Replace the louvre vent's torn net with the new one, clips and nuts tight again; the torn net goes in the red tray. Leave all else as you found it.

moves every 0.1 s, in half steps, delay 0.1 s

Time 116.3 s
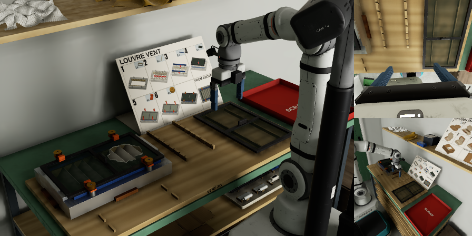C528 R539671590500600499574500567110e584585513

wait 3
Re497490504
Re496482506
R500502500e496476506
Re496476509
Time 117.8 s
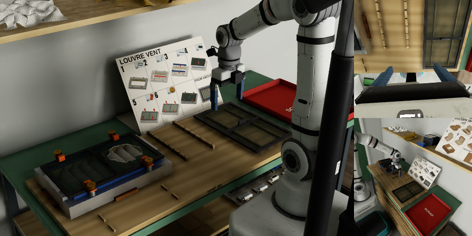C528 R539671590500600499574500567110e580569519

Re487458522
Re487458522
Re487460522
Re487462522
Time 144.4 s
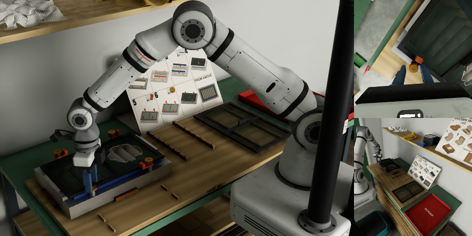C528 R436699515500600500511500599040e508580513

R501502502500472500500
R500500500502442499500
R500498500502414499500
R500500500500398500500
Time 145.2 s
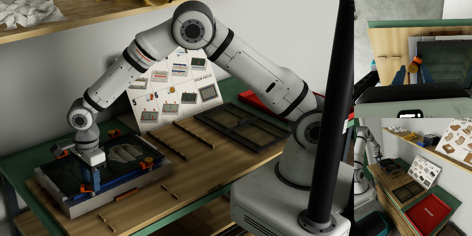C528 R436699515500600500426500567040e508580513

R500500500500436500500
R500500500500458500500
R500500500500480500500
hold
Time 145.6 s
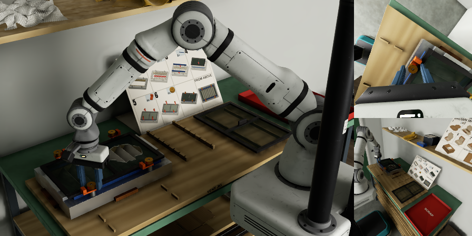C528 R436699515500600500403500526040e508580513

hold
R502484499500524500500
R501468502500552500500
R503466514500576500500
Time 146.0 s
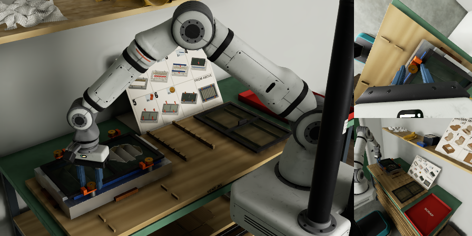C528 R436698515500600500404500528040e509579513

R503476532500588500500
R505484558500596500500
R505490580500602500500
R509496597500604500500
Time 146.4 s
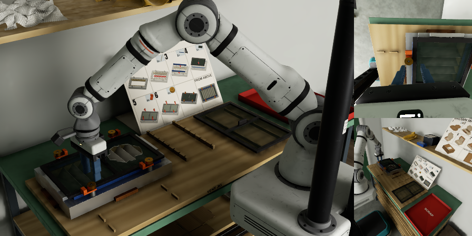C528 R437692522500600500437500577040e511577516

R509500601500604500500
R507502597500604500500
R507504588500602500500
R506508569500600500500
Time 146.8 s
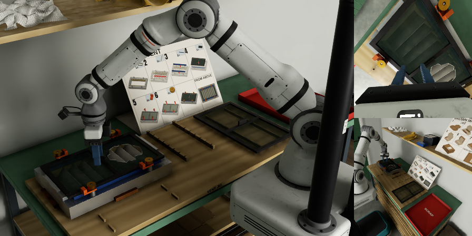C528 R438692542500600500506500600040e512577526

R504514547500594500500
R502524521500582500500
R499534507500566500500
R500534500503538501500
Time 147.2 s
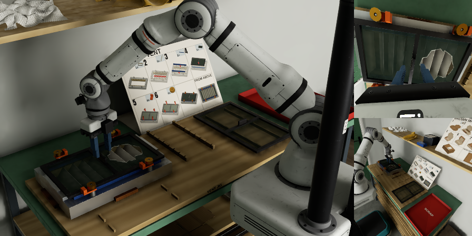C528 R439695552500600499567500575040e511580532

R500526500503514501500
R501512497500502500500
hold
R500500500
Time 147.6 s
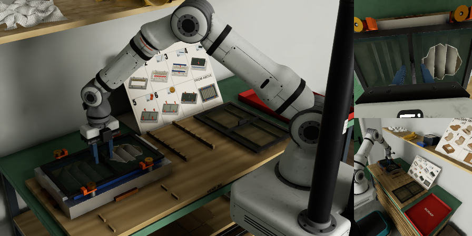C528 R439701552500600500579500562040e509583532

hold
R500500500500500500460
hold
hold
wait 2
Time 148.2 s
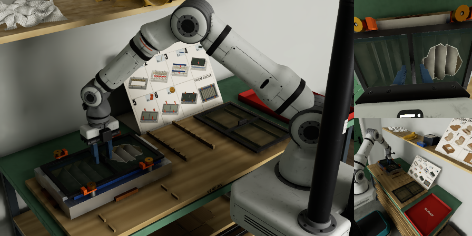C528 R439701552500600500579500562031e509583532

hold
hold
hold
hold
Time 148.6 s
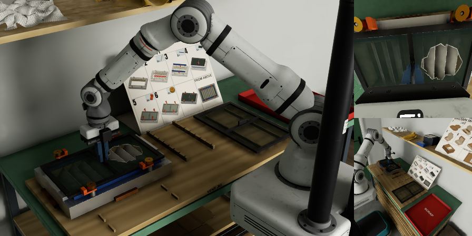C528 R439701552500600500579500562007e509583532

R502500499
R503500496
hold
R503498496501500502500
R503496496504500503500
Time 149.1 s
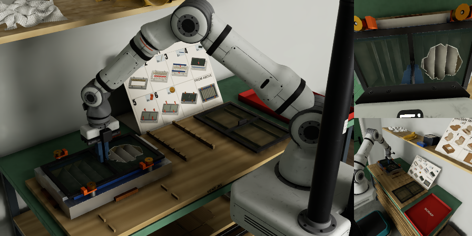C528 R439701552500600500579500562007e509583532

R503494496507500505500
R503492496507500505500
R503492496507500505500
R503494496505500504500
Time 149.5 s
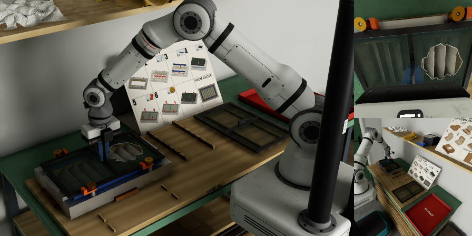C528 R439699552497600505579500562007e510580531

hold
hold
hold
R503494496505500504500
R503488496511500508500
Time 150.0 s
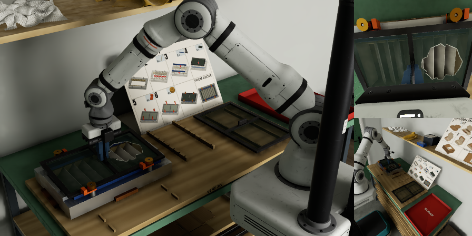C528 R439699552495600506579500562007e511579530

R502484499514500511500
R500484500512500510500
R497484504509500509500
R495482507507500505500
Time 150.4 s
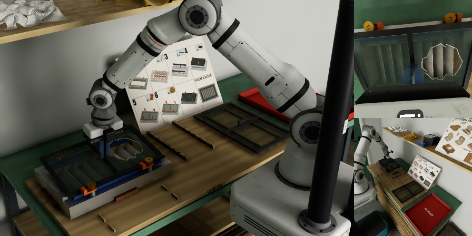C528 R439696552489598515579500562007e514576527

R495472507
R497464504
R500454500
R503452501496500497500
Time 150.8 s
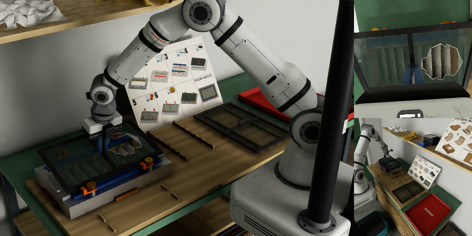C528 R439691553486597518579500562007e516573526

R519466506495502496500
R541484515495504496500
R577490528493510495500
R606488540490518494500
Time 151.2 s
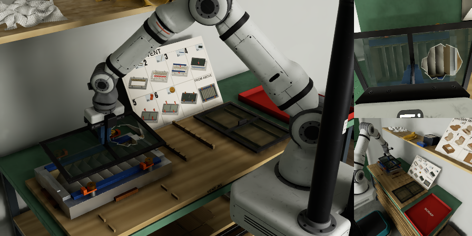C528 R442685554489598515579500561007e521569527

R625490551487528493500
R632494556487534491500
R633498558487536491500
R633498558487538493500
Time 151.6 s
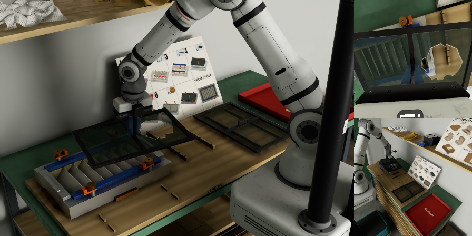C528 R466683564495600508589501546007e533561532

R630498562489538497500
R628498565492538497500
R626500571496538497500
R623500574498540496500
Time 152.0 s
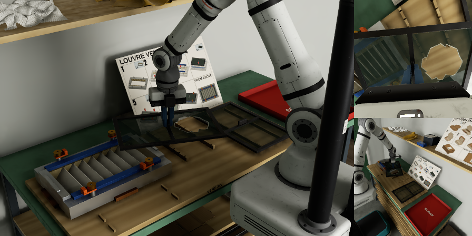C528 R493683577499600501598501521007e546556539

R622500577499540498500
R621500580500540500500
R621498580502540499500
R621498580501540497500
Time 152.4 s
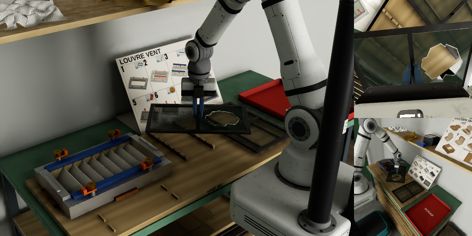C528 R518683593499600499600501492007e557554545

R619498583501540497500
R618500586502538499500
R615500589502536499500
R615500589501536497500
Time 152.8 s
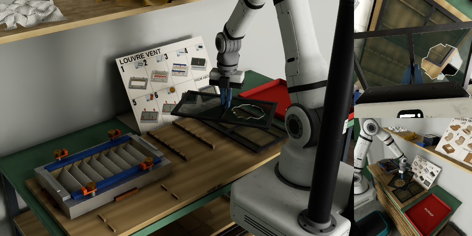C528 R542683610499600500594500465007e568554552

R613498590501536497500
R612498591500536500500
R613500593500534500500
R613504595502532499500
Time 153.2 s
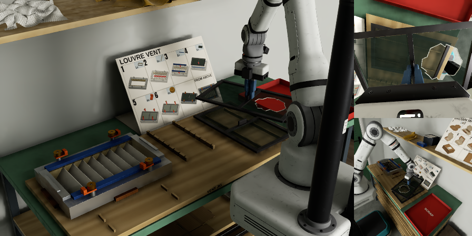C528 R566683628500600499582500442007e577558562

R610512597501526497500
R607518596502520499500
R604524598502516499500
R605526599502514499500
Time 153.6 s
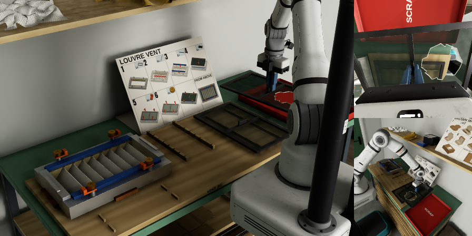C528 R588685647500600499569500428007e587567575

R602534599501510497500
R597542594502508499500
R588556585502506499500
R576566574502504499500
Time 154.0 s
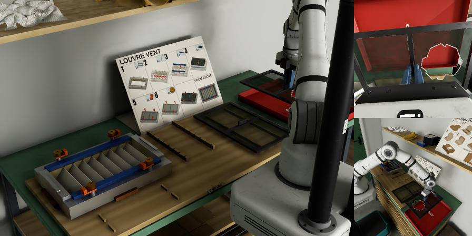C528 R609692666500600499563500422007e597582589

R555560555
R534542536
R515520517
R505506504
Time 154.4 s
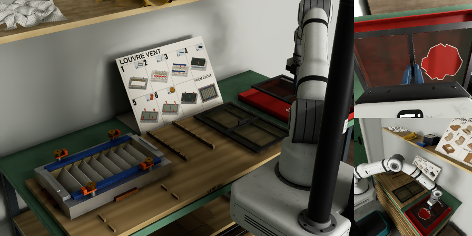C528 R621703678500600500562500421007e604599598

hold
hold
R500516500
R500536500
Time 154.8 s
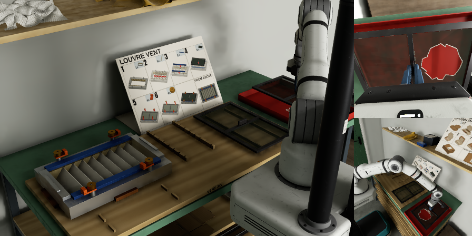C528 R621704679500600500562500421007e604600598

R500554500
R498558501501502497500
R499546498
R499526498
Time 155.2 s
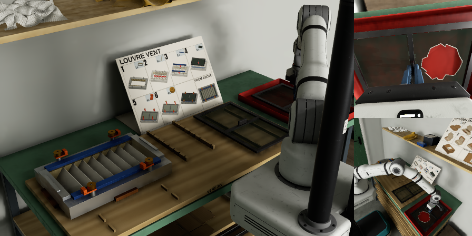C528 R621716679501600500561500421007e605605601

R502508499
R502502499
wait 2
R500502500500498500538
hold
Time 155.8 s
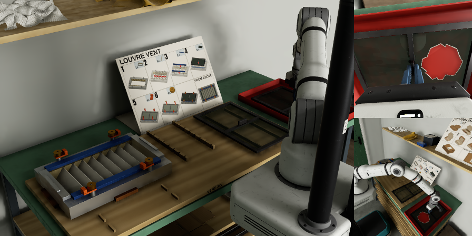C528 R621717678501600500561500421007e605607602

hold
hold
hold
hold
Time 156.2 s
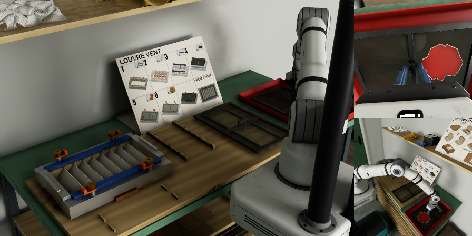C528 R621718678501600500562500421033e605607602

hold
hold
R500492500
R500482500
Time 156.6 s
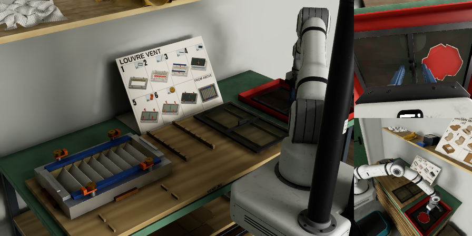C528 R621718678501600500562500421045e605607602

R493464495
R480444483
R459430467
R438424449
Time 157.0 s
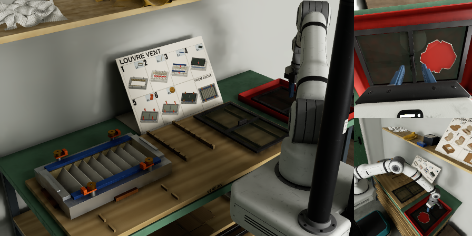C528 R619709676501600501562500421045e604602600

R420430435
R408442426
R401456420
R397468418
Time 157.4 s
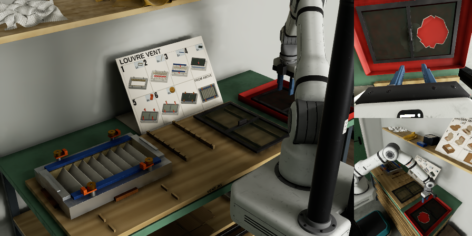C528 R602696663501600501562500421045e595583589

R395474417
R395478417
R394482415499500503500
R394488415
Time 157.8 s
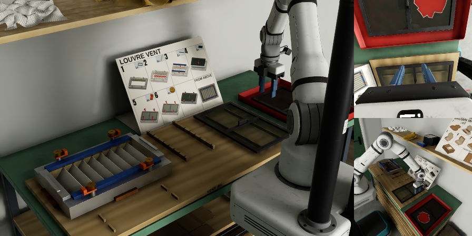C528 R580690646501600501562500421045e584569578

R396492418
R400498423
R417500434498498501500
R442500453
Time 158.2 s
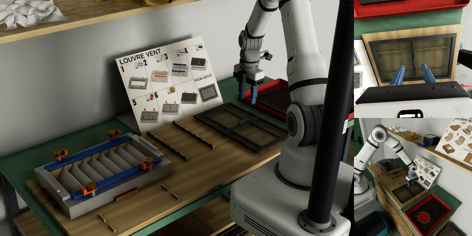C528 R559689629501600501562500421045e574562567

R468500473
R487500491
R496500497
R500500500
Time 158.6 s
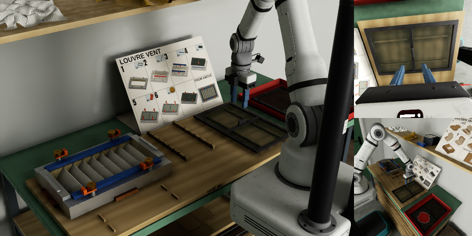C528 R553689624500600500562500422045e570560564

hold
hold
R505514504
R511532508
R516556514
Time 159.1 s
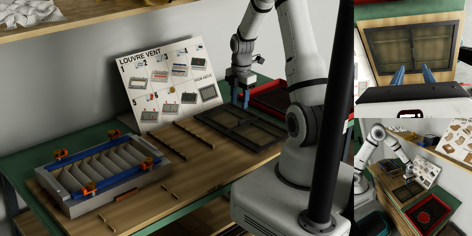C528 R554691624500600500562500422045e570561565

R520574517
R516576514
R512566510
R506546504
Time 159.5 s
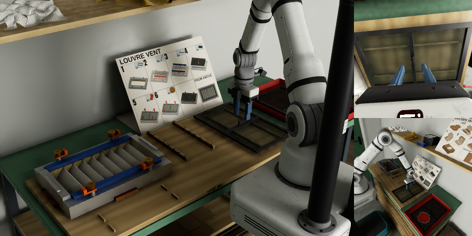C528 R557705627500600500562500422045e570568574

R503530501
hold
hold
R500498500
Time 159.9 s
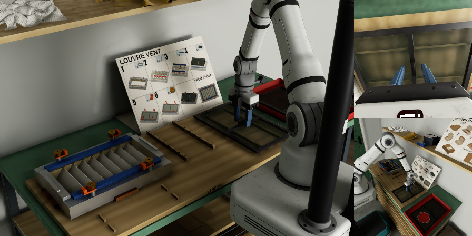C528 R558711628500600500562500422045e569573579

hold
R500500500500500500460
R500500500500500500460
R500500500500500500460
R500500500500500500460
R500500500500500500465
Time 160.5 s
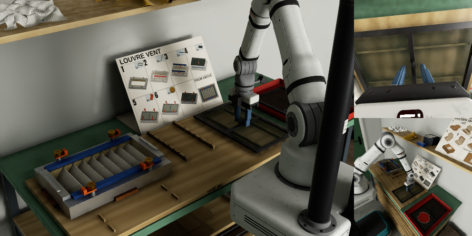C528 R558711628500600500562500422035e569573579

hold
hold
hold
R500498500
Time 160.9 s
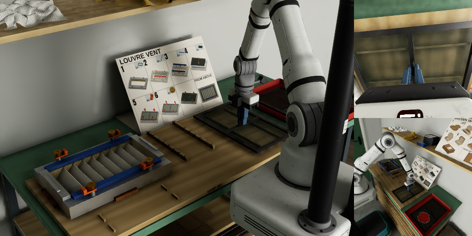C528 R558711628500600500562500422008e569573579

R500490500
R500482500
R500466500
R501454497
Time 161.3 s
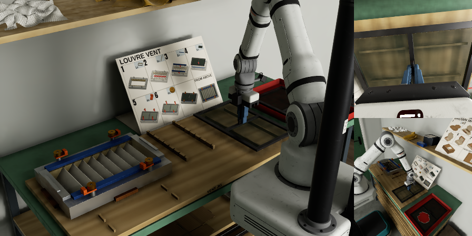C528 R558709628500600500562500422007e569572578

R495448491500498500500
R489448483500496500500
R476432470500492500500
R462418452500486500500
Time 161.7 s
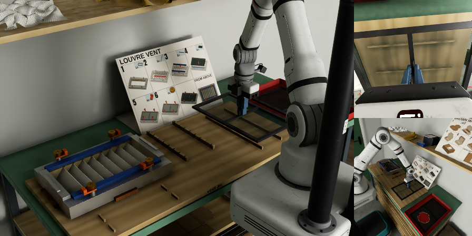C528 R556698625500600500564500423007e570566571

R442422431500472500500
R426442416498460501500
R412466410498450501500
R401482407498442501500
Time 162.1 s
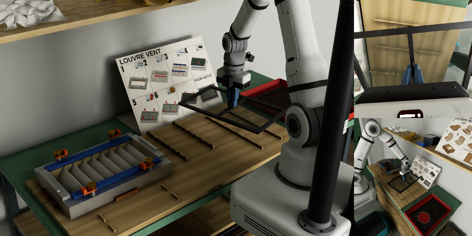C528 R544684611500600500579500439007e568556555

R392490407500438500500
R388496411500438500500
R383498416498438501500
R380500419498438501500
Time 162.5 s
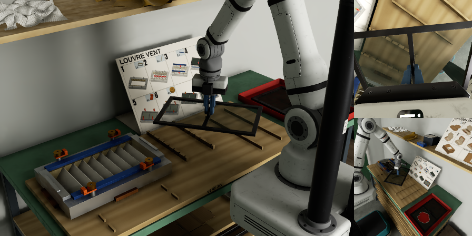C528 R522682592501600501598499478007e561553544

R378500423500440500500
R375500427503442501500
R373500432504444503500
R371500436504446503500
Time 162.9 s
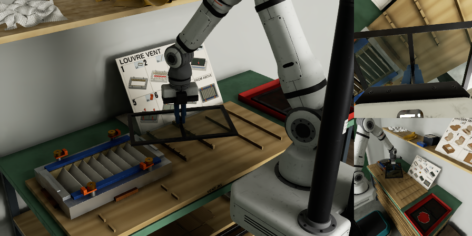C528 R497682576501600502598499521007e550554538

R368502439506450504500
R364504444510456506500
R362508449514466511500
R362510454515476512500
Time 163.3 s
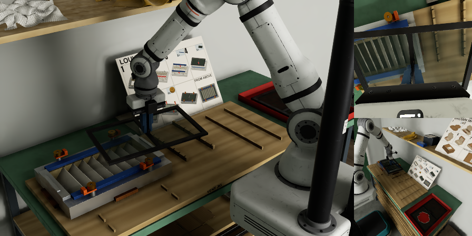C528 R470682564497600507585499552007e537559533

R367514455515482512500
R376518460513488512500
R405518468508492507500
R440514479
